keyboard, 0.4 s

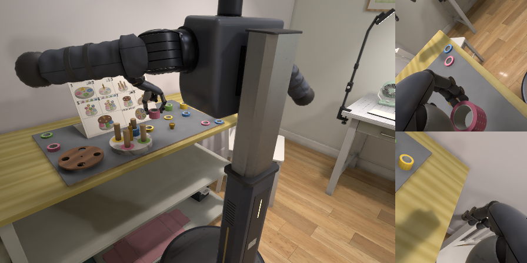R 267 340 1320, 0 100 0, -64 0 77, 96, tips 15 -12 123, 21 106 124, 4 106 125, -13 107 122, -28 104 102. L -166 392 955, -1 100 1, -85 0 -52, 41, tips 15 -18 124, 24 -74 125, 7 -74 125, -10 -42 57, -22 -42 52. Base. Camera 550, 2 45 89, 100 -4 0

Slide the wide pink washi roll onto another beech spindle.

L> a66 r7 s64 e14 x15
